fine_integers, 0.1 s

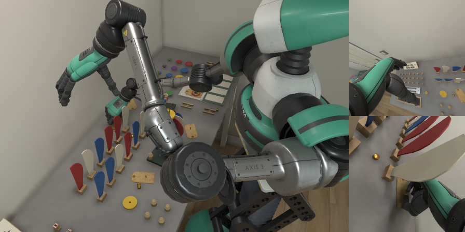R 526 -487 8, 24 -24 -94, 70 71 0, 1, tips 18 35 107, 19 59 108, 6 43 74, -10 40 66, -21 39 60. L 500 -15 542, 0 0 -100, -100 0 0, 96, tips 15 12 123, 21 -106 124, 4 -106 125, -13 -107 122, -28 -104 102. Base. Camera 371 558 975, -10 -73 -68, -99 12 0
52563,-48667,825,10732,26031,-1833,121,1752,3480,10662,1859,5886,10820,614,4317,7418,-968,4011,6609,-2125,3934,5979,49956,-1506,54157,22224,-22192,-28,9600,1509,1201,12308,2106,-10570,12422,400,-10625,12528,-1251,-10687,12156,-2813,-10441,10219,0,0,0

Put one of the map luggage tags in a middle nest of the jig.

52577,-48678,484,10733,26027,-1851,0,1749,3572,10658,1859,5386,10820,607,4323,7460,-1021,4013,6613,-2073,3934,5980,49928,-1518,54169,22224,-22191,-25,9600,1509,1201,12308,2106,-10570,12422,400,-10625,12528,-1252,-10687,12156,-2813,-10441,10220,4,10,1
